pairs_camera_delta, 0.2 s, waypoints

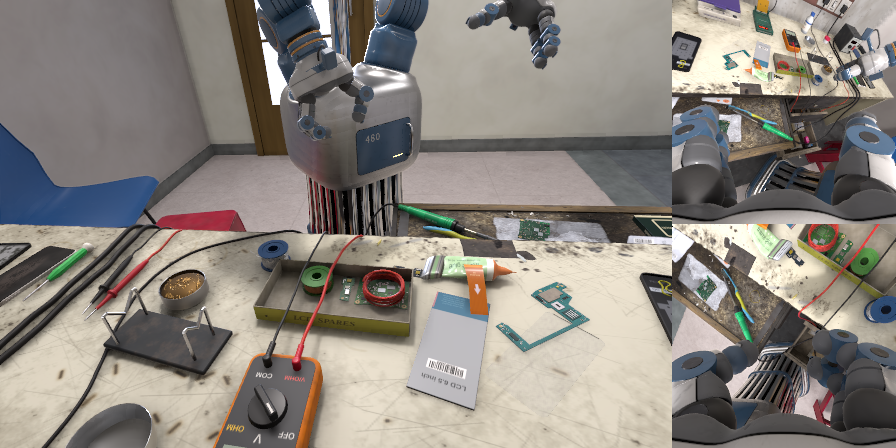R 8 -174 621, 42 87 25, -88 46 -12, 46, tips 0 -35 109, 15 34 111, -15 34 111. L 323 -346 665, -49 83 -27, -87 -48 9, 115, tips 0 72 116, 15 -71 117, -15 -71 117. Camera 449, -8 -84 -53

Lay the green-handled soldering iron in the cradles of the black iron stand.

R: position x=+49 y=+11 z=+20 rotation rx=+0.8 ry=-8.2 rz=+0.7 grip=-5 thumb thumb_x=+0 thumb_y=+5 thumb_z=-3 index index_x=+0 index_y=-5 index_z=-3 middle middle_x=+0 middle_y=-5 middle_z=-3 | L: position x=+0 y=+0 z=+0
